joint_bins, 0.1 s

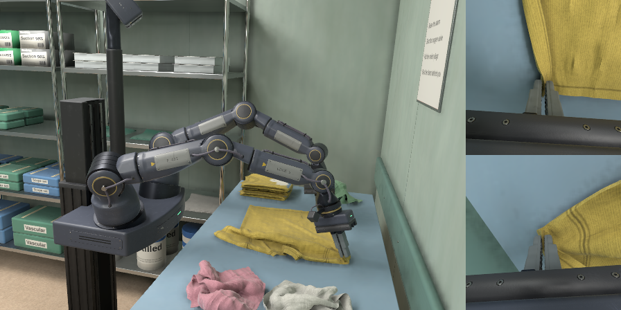R joints -21 82 -36 29 5 55 128, 763 -84 870, 38 -10 -92, -83 39 -39, 4. L joints 7 62 8 51 -31 60 -82, 678 249 864, 14 0 -99, -99 1 -14, 5. Torso joints 513. Base. Camera 708 -1173 1409, -25 94 -24, 96 27 3

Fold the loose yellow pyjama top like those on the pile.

128 128 128 127 128 128 128 1 128 128 128 128 128 128 128 16 128 128 128 128
